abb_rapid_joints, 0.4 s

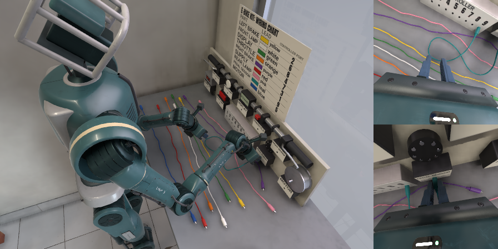R joints 28 7 -25 83 2 -71 25, 608 -140 61, 61 0 -79, 0 -100 0, 12. L joints 12 -3 -42 109 -23 -100 49, 437 43 95, 55 16 -82, 25 -97 -1, 24. Torso joints 507. Base. Camera 86 -647 908, 26 67 -70, 93 -36 0
T_ROB_R: MoveAbsJ [27.8,6.9,-25.3,82.6,1.8,-70.7,25.5], vmax, fine, tool0;
T_ROB_R: g_MoveTo 11.7;
T_ROB_L: MoveAbsJ [12.5,-2.6,-42.2,109.2,-23.4,-99.8,49.3], vmax, fine, tool0;
T_ROB_L: g_MoveTo 23.7;
Set_torso [506.6];
Set_base [0.0,0.0,0.0];

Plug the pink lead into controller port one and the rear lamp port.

T_ROB_R: MoveAbsJ [27.8,6.9,-25.4,82.6,1.6,-70.6,25.5], vmax, fine, tool0;
T_ROB_R: g_MoveTo 26.7;
T_ROB_L: MoveAbsJ [12.5,-2.6,-42.0,109.1,-23.5,-100.0,49.5], vmax, fine, tool0;
Set_base [-0.3,0.0,0.0];
